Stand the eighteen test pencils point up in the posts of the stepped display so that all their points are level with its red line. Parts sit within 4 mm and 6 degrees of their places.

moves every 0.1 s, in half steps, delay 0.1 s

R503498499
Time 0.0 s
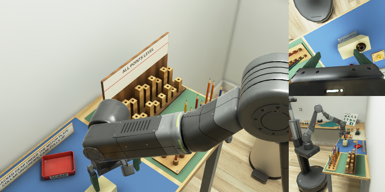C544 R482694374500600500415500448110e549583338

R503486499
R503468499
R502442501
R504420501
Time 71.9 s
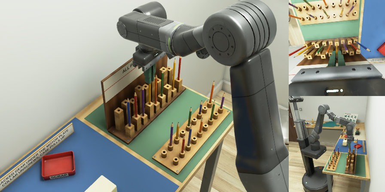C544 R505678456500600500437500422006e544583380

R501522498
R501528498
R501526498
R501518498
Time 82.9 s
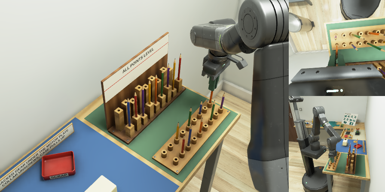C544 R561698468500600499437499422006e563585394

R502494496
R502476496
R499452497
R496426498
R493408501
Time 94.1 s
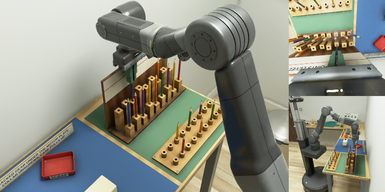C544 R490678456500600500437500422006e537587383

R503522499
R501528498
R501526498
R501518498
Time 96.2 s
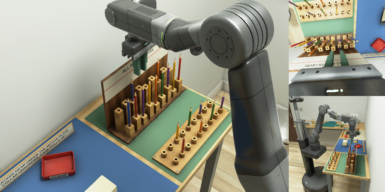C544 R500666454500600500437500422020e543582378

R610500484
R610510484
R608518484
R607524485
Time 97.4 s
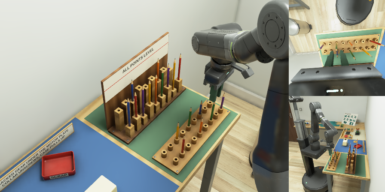C544 R559692447499600499437499422020e566575373

R499544497
R499526497
R501512498
hold
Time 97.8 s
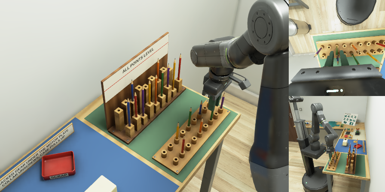C544 R559701447500600499437499422020e564578380

hold
R499498497
hold
R499498497500500500480
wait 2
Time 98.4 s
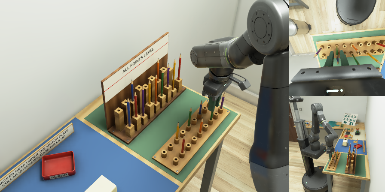C544 R559701447500600499437499422020e564578380

hold
hold
hold
R501486498
R501462498
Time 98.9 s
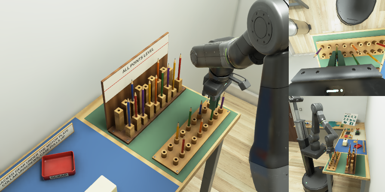C544 R559701447500600499437499422006e564578380

R501434498
R501410498
R496396505
R489394513
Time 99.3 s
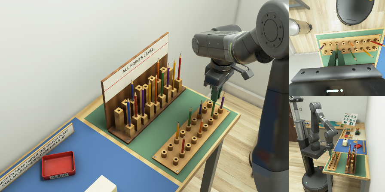C544 R559688447500600500437500422006e566575372

R477402529
R467412546
R457426561
R452434570
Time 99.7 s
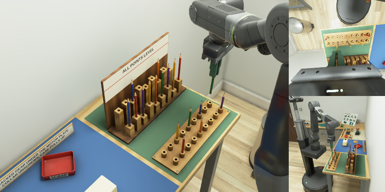C544 R554666453500600500437500422006e567573368

R447444577
R445452580
R442462583
R441470585
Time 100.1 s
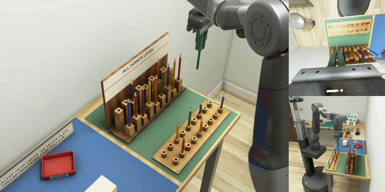C544 R543653470500600499437499422006e561579381

R440484587
R440500587
R445524576502500501500
R458552559
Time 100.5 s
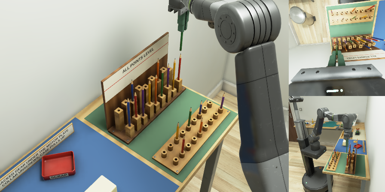C544 R530649489500600499437499422006e551591399

R474576536
R489594514
R497590501
R502570496
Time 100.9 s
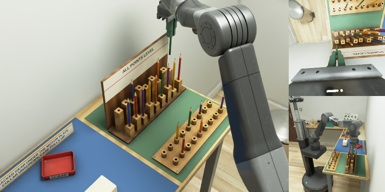C544 R524665498500600499437499422006e546600408

R502544496
R501524498
R501510498
hold
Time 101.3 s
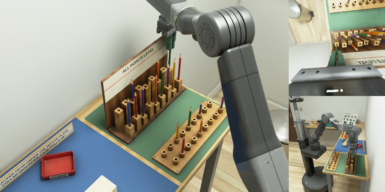C544 R524676498500600500437500422006e546601409

hold
R499498497
hold
R499502497
R502506496
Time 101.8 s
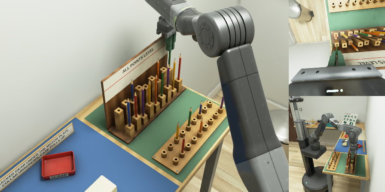C544 R524677498500600500437500422006e546601409

R502510496
R501512498
R501518498
R501526498
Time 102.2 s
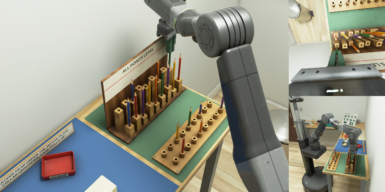C544 R524680498500600500437500422006e546601410

R499526497
R499520497
R502512496
hold
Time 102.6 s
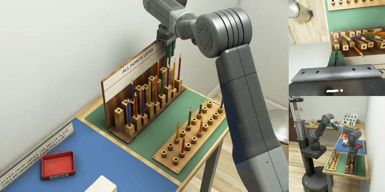C544 R524685498500600500437500422006e545602411

hold
hold
R499500497500500500514
hold
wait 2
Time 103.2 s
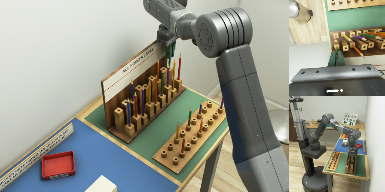C544 R524685498499600500437499422009e545602411

R501498498
hold
R501484498
R499464497
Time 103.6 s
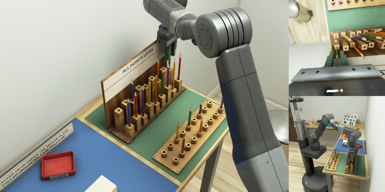C544 R524685498500600500437499422020e545603411

R500442496
R502424492
R508424475
R513442446
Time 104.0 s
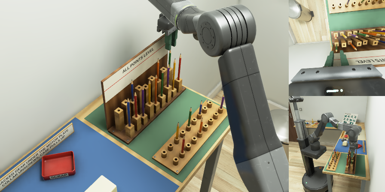C544 R524672497499600500437500422020e546600409

R518464422
R523484407
R525502399
R523514398
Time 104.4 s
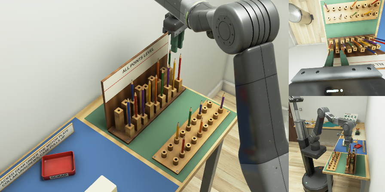C544 R529666480499600500437500422020e551588395

R524522400
R525528403
R524534405
R522542409
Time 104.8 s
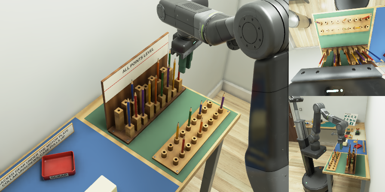C544 R534672459499600500437500422020e557578378

R521554417
R518566426
R513576446
R506582474
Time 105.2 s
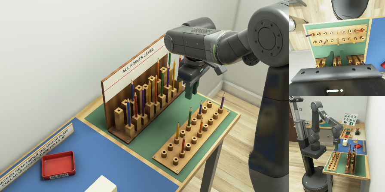C544 R538685442499600500437500422020e561574369

R502578492
R501560498
R501538498
R501520498
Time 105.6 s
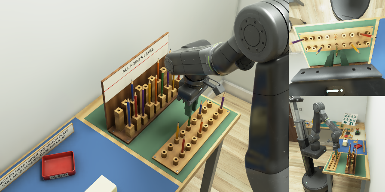C544 R538700440500600500437499422020e557577375

R501510498
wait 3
R501498498500500500480
hold
hold
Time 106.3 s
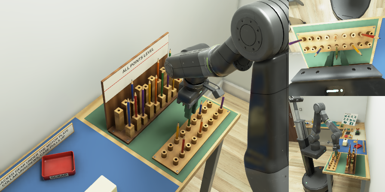C544 R538702440500600500437499422020e556578377

hold
hold
hold
R501486498
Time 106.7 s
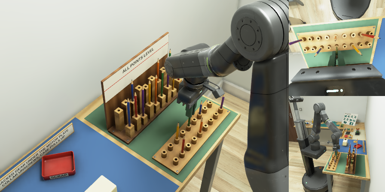C544 R538702440500600500437499422006e556578377

R501464498
R501440498
R501420498
R489410499
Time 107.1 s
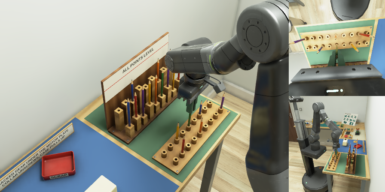C544 R538695440499600500437499422006e558576372

R470412499
R449420500
R433424501
R424428501
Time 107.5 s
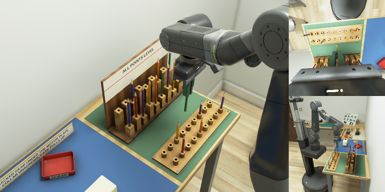C544 R532676440500600500437500422006e561573364

R420432501
R417438502
R415442501
R411448501
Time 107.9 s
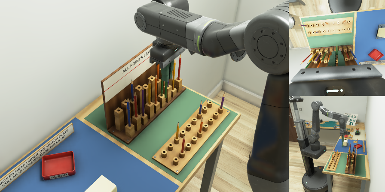C544 R515661441500600500437500422006e557574364

R406454501
R403468502
R402486501
R413514500
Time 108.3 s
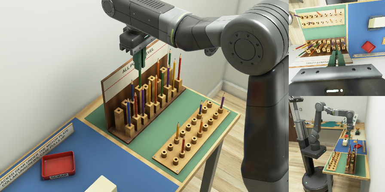C544 R495651441500600500437500422006e548577367

R435548502
R462574501
R485590499
R497584496
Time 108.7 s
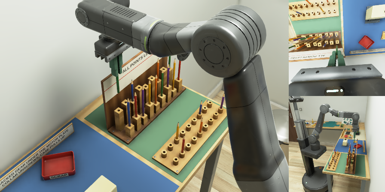C544 R479661442500600499437500422006e537582372

R501564498
R503540499
R503522499
R503510499
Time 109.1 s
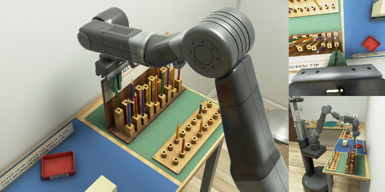C544 R479675442500600500437499422006e534584375

hold
hold
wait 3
R503496499
hold
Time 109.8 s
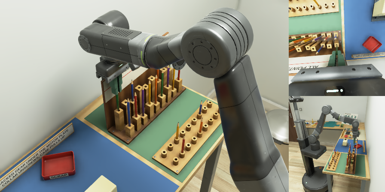C544 R479677442500600500437499422006e534585375

R503498499
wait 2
R503504499
R504508497
R503512499
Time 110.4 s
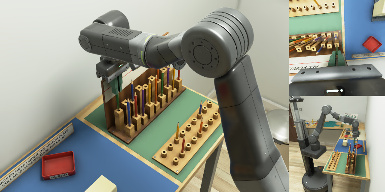C544 R479677442500600500437499422006e534585375

R501514498
R503522499
R503528499
R503526499
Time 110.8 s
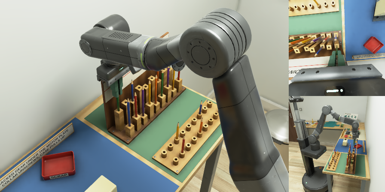C544 R479681442500600500437499422006e533585376

R501518498
R501508498
hold
hold
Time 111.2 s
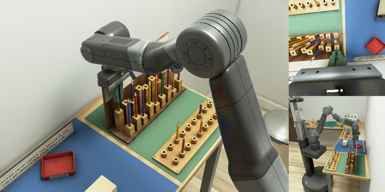C544 R479685442500600500437499422006e532586377

R503498499500500500514
hold
hold
hold
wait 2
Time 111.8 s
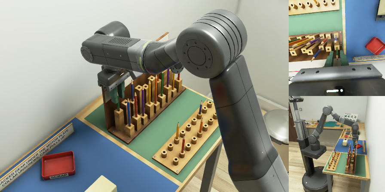C544 R479685442500600500437500422020e532586377

R501486498
R501464498
R506442496
R515430492
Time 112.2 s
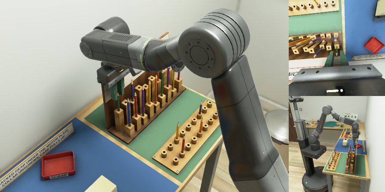C544 R479680442500600500437500422020e533585376

R536438480
R562462464
R581492453
R587514449
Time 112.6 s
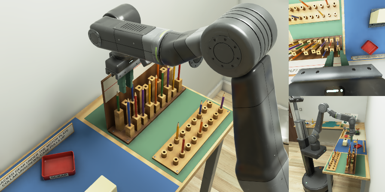C544 R489670436499600500437500422020e542580369

R589528450
R587538449
R584544450
R582548451
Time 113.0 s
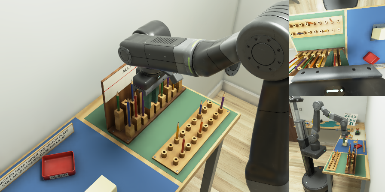C544 R508677425499600500437499422020e554574360

R580552454
R577556455
R568560460
R553562468
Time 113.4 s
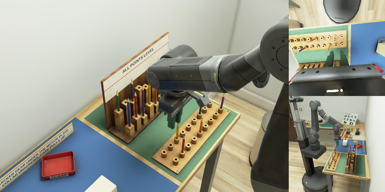C544 R525689415499600500437499422020e562571355

R535558479
R516550490
R504538497
R499522502
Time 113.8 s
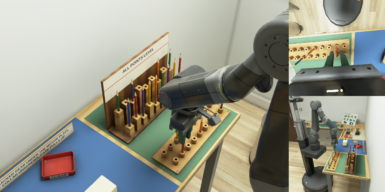C544 R531701412500600500437499422020e560572357

R500510500
hold
R501500498
hold
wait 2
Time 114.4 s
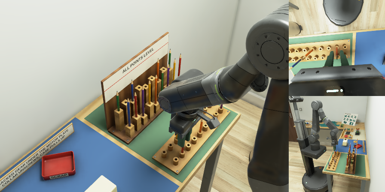C544 R531703412500600500437499422020e558573360

hold
R500500500
hold
hold
hold
R500500500500500500480
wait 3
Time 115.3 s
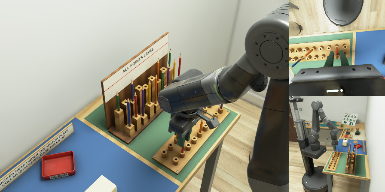C544 R531703412500600500437499422019e557573360

hold
hold
R501486498
R501462498
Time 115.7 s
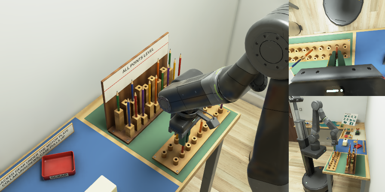C544 R531703412500600500437499422006e557573360

R501438498
R500418500
R494410513
R484412532
